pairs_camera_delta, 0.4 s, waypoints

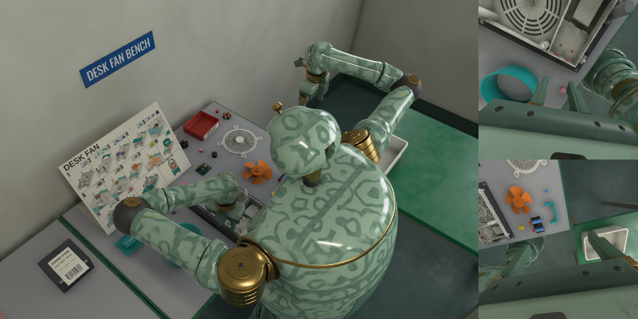R 254 -191 1386, 1 65 76, 64 -59 49, 110. L -41 215 1296, 0 66 75, 90 33 -29, 36. Base. Camera 1231, 0 -65 -76

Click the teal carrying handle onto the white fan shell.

R: position x=+0 y=+0 z=+0 rotation rx=+0.0 ry=-0.1 rz=+0.1 | L: position x=+0 y=+0 z=+0 rotation rx=+0.0 ry=+0.0 rz=+0.0 | base forward=+0 left=+0 turn_left=+1.3
